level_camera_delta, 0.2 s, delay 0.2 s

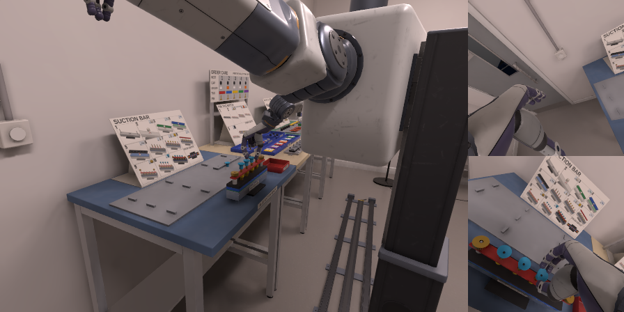R 73 277 953, -1 100 -3, -87 1 49, 20, tips 15 29 125, 24 65 125, 6 63 126, -10 42 60, -22 40 55. L -185 -120 509, 0 100 0, 98 0 -20, 96, tips 15 12 123, 21 -106 124, 4 -106 125, -13 -107 122, -28 -104 102. Base. Camera 1257, 0 28 96, 100 -1 0

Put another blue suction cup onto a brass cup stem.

R500500500500500500503t500498500i500502500m500502500r500500500l500500500 L500500500 B500500500
